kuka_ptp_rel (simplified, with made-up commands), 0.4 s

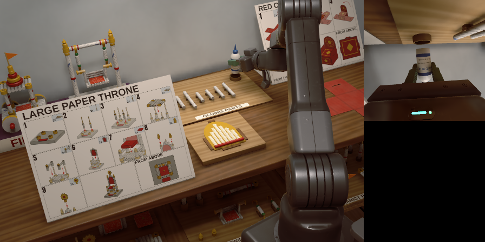R joints 34 59 60 96 38 67, 776 -302 865, 94 12 -33, -13 99 0, 33. Torso joints 370. Base. Camera -441 573 1628, 73 -38 -56, -50 -86 -8

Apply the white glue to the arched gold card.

PTP_REL {A1 0.04, A2 0.37, A3 0.09, A4 0.55, A5 0.08, A6 -0.72}
GRIP(31.0)
